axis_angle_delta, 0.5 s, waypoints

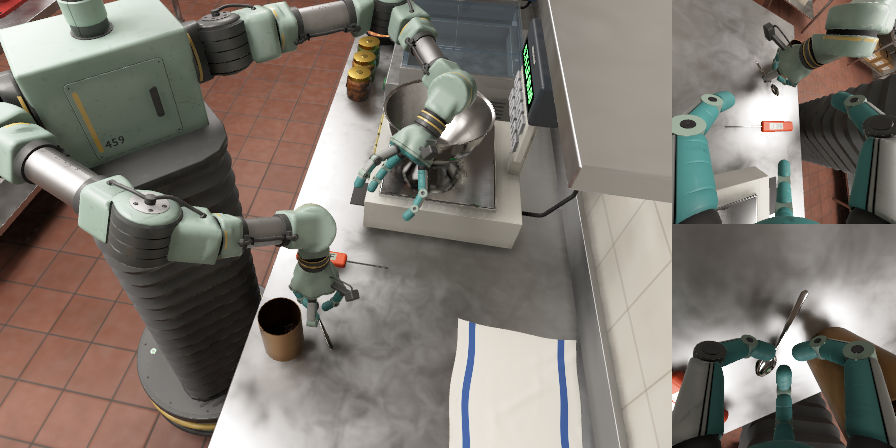R 446 171 40, 13 -7 -99, -18 -98 5, 21, tips 0 -19 131, 16 9 131, -16 9 131. L 386 365 233, 11 -75 -65, -14 -66 74, 119, tips 0 66 147, 59 -34 147, -59 -34 147. Camera 896 -75 912, -55 36 -76, 55 84 0

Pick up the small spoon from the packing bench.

right position: 0.1 -0.2 -3.3; rotation: -0.52 -0.70 0.48 0.1; gripper: 2.5; thumb: 0.0 -0.2 0.1; index: 0.2 0.1 0.2; middle: -0.2 0.1 0.2
left position: 0.0 0.0 0.0; gripper: 8.6; thumb: 0.0 -1.1 0.0; index: -1.9 1.1 0.0; middle: 1.9 1.1 0.0
